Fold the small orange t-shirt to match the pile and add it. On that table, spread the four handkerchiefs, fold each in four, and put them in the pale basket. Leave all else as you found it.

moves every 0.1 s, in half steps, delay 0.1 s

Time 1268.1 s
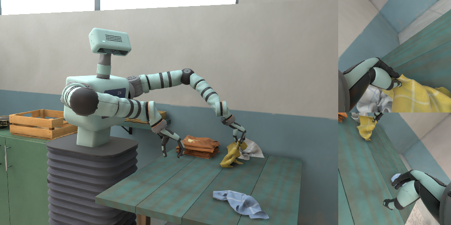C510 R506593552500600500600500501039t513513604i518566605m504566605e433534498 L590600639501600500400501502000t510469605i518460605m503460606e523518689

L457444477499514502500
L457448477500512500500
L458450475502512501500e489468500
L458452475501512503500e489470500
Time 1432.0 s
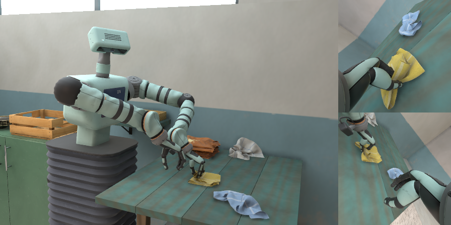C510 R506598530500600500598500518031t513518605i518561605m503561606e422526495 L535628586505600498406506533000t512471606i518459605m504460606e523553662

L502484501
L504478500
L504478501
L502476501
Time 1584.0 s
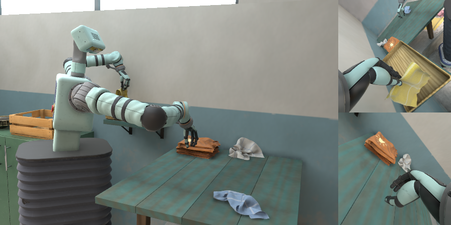C510 R527597607500600500565500576022t513522604i518557606m504557605e487550519 L426549754482598508410481540000t512467606i519457606m503459607e350511731

L488522504501500503500
L491514501
L496506499
hold
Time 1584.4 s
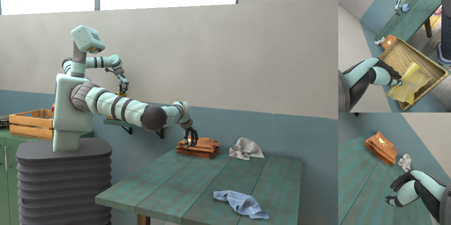C510 R527597607500600500565500576022t513522604i518557606m504557605e487550519 L424553755481598508411480540000t512467606i519457606m503459607e349511730

hold
hold
hold
hold
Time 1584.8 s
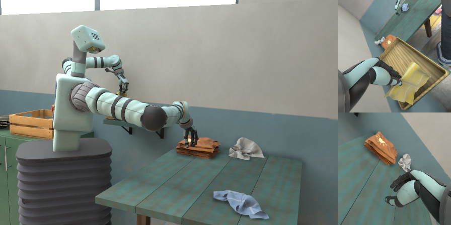C510 R527597607500600500565500576022t513522604i518557606m504557605e487550519 L424553755481598508411480540000t512467606i519457606m503459607e349511730

L498496495
hold
hold
L499496497
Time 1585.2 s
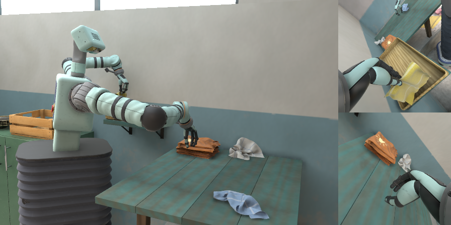C510 R527597607500600500565500576022t513522604i518557606m504557605e487550519 L424553755481598508411480540000t512467606i519457606m503459607e348511730

hold
hold
hold
hold
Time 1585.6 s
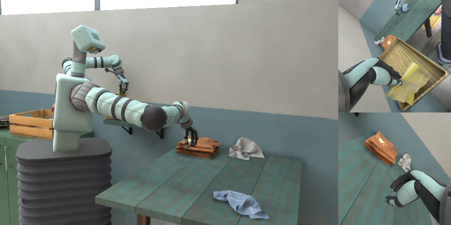C510 R527597607500600500565500576022t513522604i518557606m504557605e487550519 L424553755481598508411480540000t512467606i519457606m503459607e348511730

hold
hold
L499504497
L501512496
L504518495503500503500
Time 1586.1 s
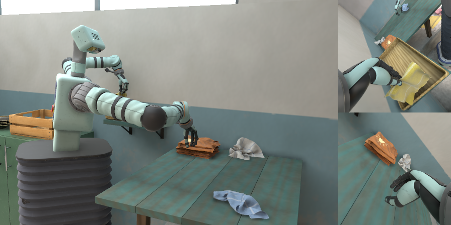C510 R527597607500600500565500576022t513522604i518557606m504557605e487550519 L424554755481598508411480540000t512467606i519457606m503459607e348511730

L507520492503500508500
L512518492505500510500
L514516491505500510500
L517516489505500508500
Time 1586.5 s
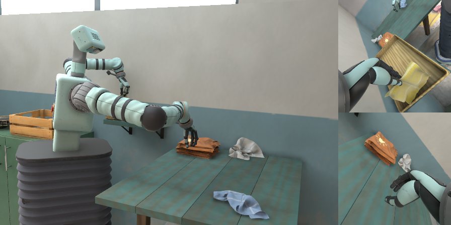C510 R527597607500600500565500576022t513522604i518557606m504557605e487550519 L427559754475596511412473539000t512467606i519457606m503459607e352511732

L517518489505500508500
L517520489505500508500
L520520488503500508500
L522518487503500508500
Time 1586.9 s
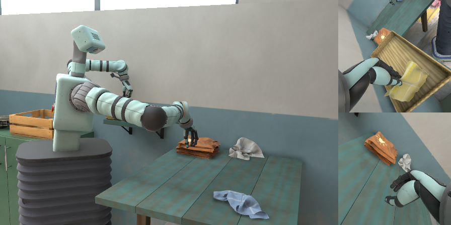C510 R527597607500600500565500576022t513522604i518557606m504557605e487550519 L431564752469594514414466538000t512467606i519457606m503459607e357512735

L522520487504500506500
L523520485504500506500
L523520485503500508500
L522520487503500508500
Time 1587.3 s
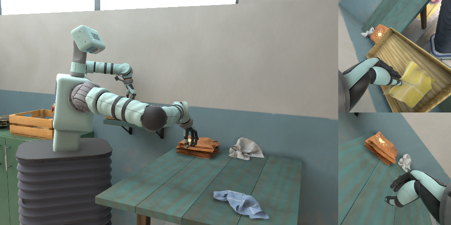C510 R527597607500600500565500576022t513522604i518557606m504557605e487550519 L436569749463592516416460537000t512467606i519457606m503459607e364514737

L521520489502500505500
L520520488503500503500
L520520488503500503500
L520520488501500503500
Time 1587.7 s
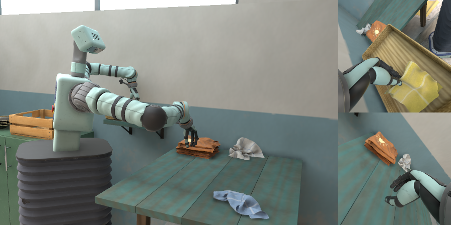C510 R527597607500600500565500576022t513522604i518557606m504557605e487550519 L441574747459589518418455536000t512467606i519457606m503459607e370516739

L520522488501500503500
L520522488503500503500
L520520488503500503500
L517518489501500503500
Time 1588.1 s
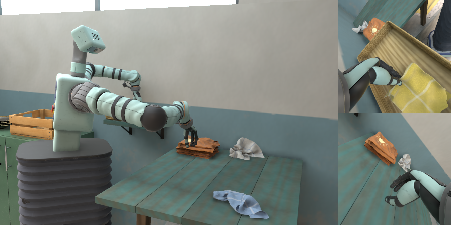C510 R527597607500600500565500576022t513522604i518557606m504557605e487550519 L446579745456588520420452536000t512467606i519457606m503459607e376518741

L515518489501500503500
L514516491
L514514491
L512514492
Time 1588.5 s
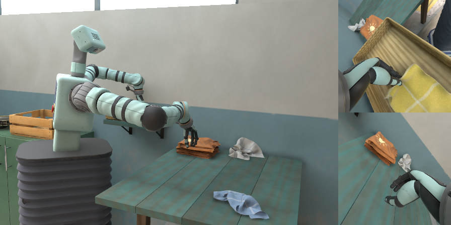C510 R527597607500600500565500576022t513522604i518557606m504557605e487550519 L450584743455587520421450535000t512467606i519457606m503459607e381521741

L511512494
L508508495
L504504495
L501500496
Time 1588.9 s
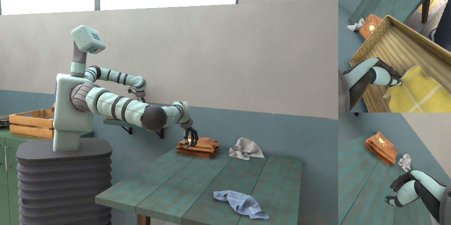C510 R527597607500600500565500576022t513522604i518557606m504557605e487550519 L452587742455587520421451535000t512467606i519457606m503459607e383522742

hold
hold
Lt501485495
Lt501491497i498503499m501501498
Lt501502499i499493500m500491499
